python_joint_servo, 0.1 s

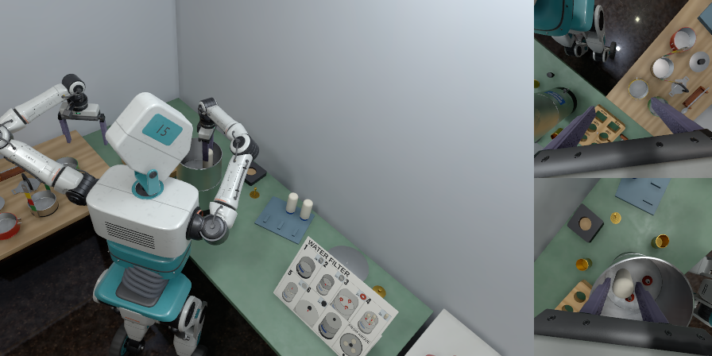R joints 116 4 -116 62 -56 83 135, 539 -27 280, 0 0 -100, -100 -9 0, 56. L joints 10 116 19 113 -54 104 -131, 302 386 406, 0 0 -100, -32 95 0, 128. Torso joints 352. Base. Camera -756 -521 1586, 69 11 -72, 28 -95 11
right.servo_j([2.023, 0.067, -2.028, 1.083, -0.977, 1.449, 2.356])
right.gripper.move(0.056)
left.servo_j([0.171, 2.025, 0.337, 1.977, -0.937, 1.820, -2.284])
left.gripper.move(0.128)
torso.move(0.352)
base.move(0.000, 0.000, 0.000)

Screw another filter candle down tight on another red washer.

right.servo_j([2.056, 0.060, -2.010, 1.056, -0.958, 1.495, 2.355])
left.servo_j([0.172, 2.024, 0.336, 1.978, -0.938, 1.820, -2.283])
